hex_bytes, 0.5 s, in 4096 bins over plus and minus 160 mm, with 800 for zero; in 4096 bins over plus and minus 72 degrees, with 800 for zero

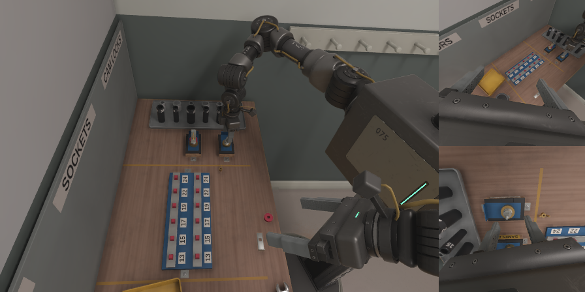R 96 824 768, -1 100 0, 25 0 -97, 52. L 156 419 200, -66 62 41, 67 26 69, 110. Base. Camera 935, 6 76 65, 100 -7 0

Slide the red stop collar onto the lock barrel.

634DAF87187B7D53B6874800800800800800800000800800800
